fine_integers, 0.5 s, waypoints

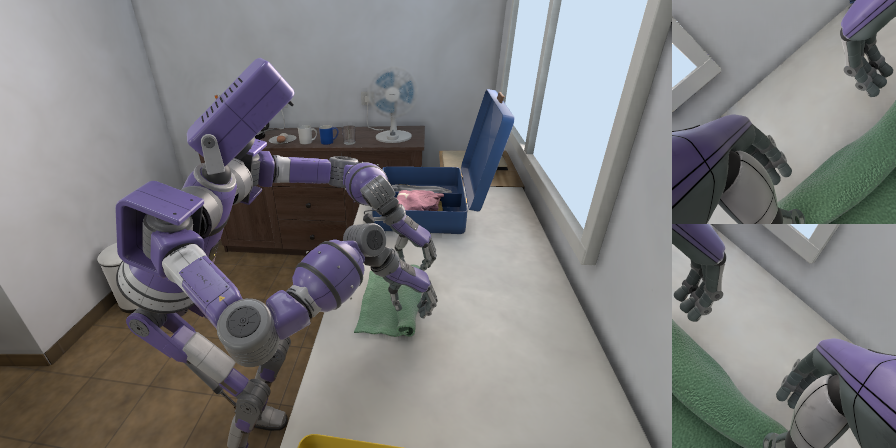R 595 -97 66, -3 1 -100, 98 19 -3, 35, tips 15 22 124, 21 72 125, 4 72 125, -13 73 122. L 592 67 66, -2 0 -100, -99 16 2, 35, tips 15 -21 124, 21 -72 125, 4 -72 125, -13 -72 122. Base. Camera 631 -801 690, -24 84 -49, 97 23 -7
59518,-9654,6623,-19802,-24044,195,3546,1518,2161,12392,2085,7185,12507,412,7229,12490,-1270,7254,12209,59232,6721,6630,20192,-23820,-197,3548,1503,-2131,12367,2091,-7192,12518,429,-7165,12495,-1270,-7239,12166,0,0,0

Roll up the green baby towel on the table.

58623,-9751,7989,-19950,-24021,237,2941,1521,2490,12443,2084,7002,12557,413,7083,12488,-1269,6954,12108,58318,6727,7958,20268,-23718,-209,2942,1505,-2461,12417,2091,-6892,12518,431,-7019,12494,-1270,-6939,12166,-5,0,0
